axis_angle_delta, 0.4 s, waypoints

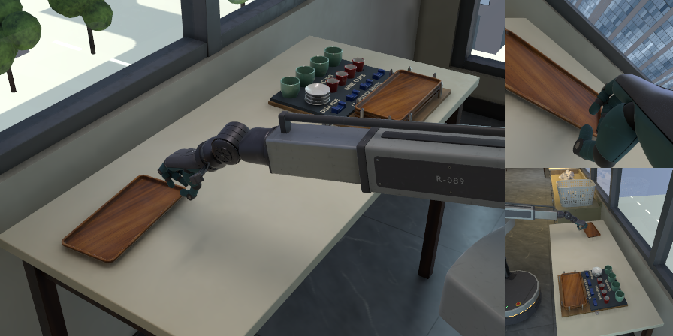R 741 381 883, 19 8 -98, 90 38 21, 5, tips 17 30 104, 18 65 105, 6 36 87, -9 31 79, -18 32 70. Base. Camera -388 854 1755, 72 -42 -56, -52 -85 -2

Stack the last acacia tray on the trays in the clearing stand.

position: -0.6 7.2 -2.3; rotation: 0.74 0.03 0.67 0.5; gripper: 0.5; thumb: 0.0 -0.1 0.0; index: -0.1 0.0 -0.1; middle: 0.0 0.0 0.1; ring: 0.0 0.0 -0.1; little: 0.1 0.0 0.0
base: 0.0 0.0 0.0
